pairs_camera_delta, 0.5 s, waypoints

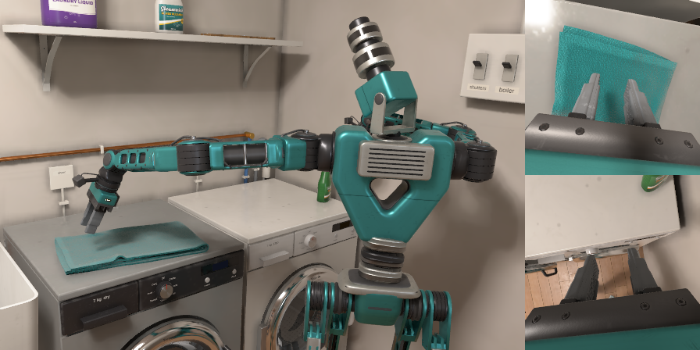R 303 -43 1776, -34 75 57, 77 -13 63, 42. L -503 146 1393, -44 88 16, -54 -40 74, 36. Camera 627, 4 -97 -26

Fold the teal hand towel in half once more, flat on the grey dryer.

R: position x=+0 y=+0 z=+0 | L: position x=-27 y=-13 z=+128 rotation rx=-19.4 ry=-2.9 rz=+13.3
